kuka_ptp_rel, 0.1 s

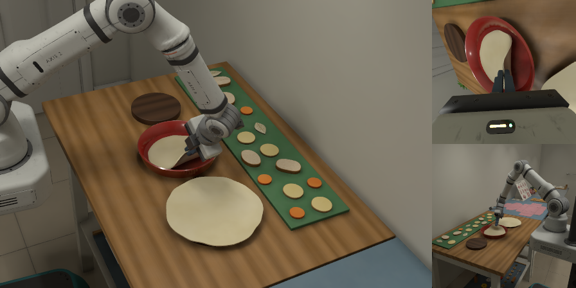R joints 15 50 101 37 55 -58, 552 -17 57, -15 56 -82, 19 -79 -58, 3. Torso joints 530. Base. Camera 77 -1245 1125, 32 72 -62, 93 -37 5

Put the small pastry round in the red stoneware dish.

PTP_REL {A1 0.32, A2 0.97, A3 -0.48, A4 0.12, A5 -0.49, A6 -0.43}
GRIP(4.8)
